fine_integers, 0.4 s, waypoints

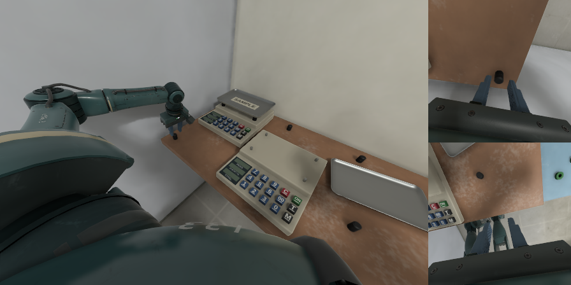R 312 -260 213, 1 0 -100, -20 -98 0, 34. L 438 485 61, 3 23 -97, -97 23 2, 34. Base. Camera 98 45 495, 60 39 -70, 55 -84 0
31220,-26039,21340,-31235,3077,-100,3376,43817,48550,6114,-18279,23278,2481,3377,0,0,0

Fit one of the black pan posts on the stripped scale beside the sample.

31239,-26040,21352,-31238,3081,-102,3377,44142,50628,5498,-18801,22591,2492,3377,0,0,1
